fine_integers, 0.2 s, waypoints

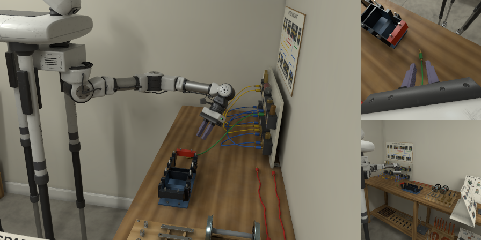R 778 61 99, -40 -40 -82, -71 70 1, 25. Base. Camera 892 -1310 717, -14 92 -37, 98 17 4
77795,6112,9858,9965,-23649,2960,2543,0,0,0

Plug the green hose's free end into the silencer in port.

77457,6060,7737,9319,-23844,2795,2543,-7,-1,0
